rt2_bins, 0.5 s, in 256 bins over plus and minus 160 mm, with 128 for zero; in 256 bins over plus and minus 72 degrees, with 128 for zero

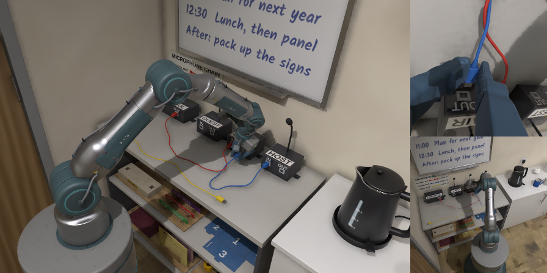R 656 -122 806, 13 31 -94, -2 95 31, 14. Base. Camera -264 -744 1663, 62 53 -57, 67 -74 3

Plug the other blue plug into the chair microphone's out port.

0 143 127 130 130 127 126 255 128 128 128
